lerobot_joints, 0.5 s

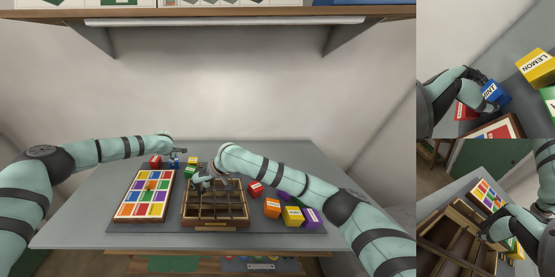R joints 72 30 -56 92 101 -74 4, 473 56 85, 1 2 -100, 8 100 2, 2, tips 13 30 105, 20 43 106, 5 46 105. L joints 90 49 -92 75 77 -65 92, 666 212 59, 0 0 -100, -97 -24 0, 44, tips 12 -10 105, 20 -67 106, 5 -66 105. Torso joints 235. Base. Camera 159 6 538, 83 5 -56, 6 -100 -1
{"right_j1.pos": 71.8, "right_j2.pos": 30.4, "right_j3.pos": -56.0, "right_j4.pos": 92.5, "right_j5.pos": 101.1, "right_j6.pos": -74.4, "right_j7.pos": 3.6, "right_grip.pos": 2, "right_thumb_x.pos": 13.0, "right_thumb_y.pos": 30.4, "right_thumb_z.pos": 104.7, "right_index_x.pos": 20.4, "right_index_y.pos": 43.4, "right_index_z.pos": 105.9, "right_middle_x.pos": 5.4, "right_middle_y.pos": 45.8, "right_middle_z.pos": 105.4, "left_j1.pos": 89.9, "left_j2.pos": 49.3, "left_j3.pos": -91.5, "left_j4.pos": 75.0, "left_j5.pos": 77.5, "left_j6.pos": -64.5, "left_j7.pos": 92.1, "left_grip.pos": 55, "left_thumb_x.pos": 12.5, "left_thumb_y.pos": -9.7, "left_thumb_z.pos": 104.7, "left_index_x.pos": 20.2, "left_index_y.pos": -66.7, "left_index_z.pos": 105.5, "left_middle_x.pos": 5.0, "left_middle_y.pos": -66.1, "left_middle_z.pos": 105.2, "t1.pos": 234.8, "forward.pos": 0.0, "left.pos": 0.0, "turn_left.pos": 0.0}

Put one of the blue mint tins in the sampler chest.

{"right_j1.pos": 71.5, "right_j2.pos": 29.8, "right_j3.pos": -56.2, "right_j4.pos": 91.8, "right_j5.pos": 100.6, "right_j6.pos": -74.0, "right_j7.pos": 3.0, "right_grip.pos": 0, "right_thumb_x.pos": 14.4, "right_thumb_y.pos": 36.9, "right_thumb_z.pos": 102.8, "right_index_x.pos": 19.9, "right_index_y.pos": 42.9, "right_index_z.pos": 105.0, "right_middle_x.pos": 5.2, "right_middle_y.pos": 43.7, "right_middle_z.pos": 104.0, "left_j1.pos": 89.9, "left_j2.pos": 49.3, "left_j3.pos": -91.5, "left_j4.pos": 75.0, "left_j5.pos": 77.5, "left_j6.pos": -64.5, "left_j7.pos": 92.0, "left_grip.pos": 34, "left_thumb_x.pos": 13.3, "left_thumb_y.pos": -15.5, "left_thumb_z.pos": 103.7, "left_index_x.pos": 19.8, "left_index_y.pos": -63.7, "left_index_z.pos": 105.1, "left_middle_x.pos": 5.4, "left_middle_y.pos": -63.1, "left_middle_z.pos": 104.8, "t1.pos": 234.8, "forward.pos": -0.1, "left.pos": 0.0, "turn_left.pos": 0.0}
